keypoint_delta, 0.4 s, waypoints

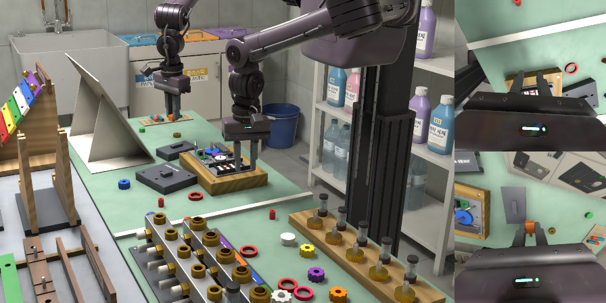R -160 503 1581, 0 100 1, -72 -1 70, 18. L 45 532 1261, 0 100 0, -99 0 -17, 27. Base. Camera 613, 0 37 93, 100 0 0

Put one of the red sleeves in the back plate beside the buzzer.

R567500377491499500511499499 L554520386503500495500499506 B500500500
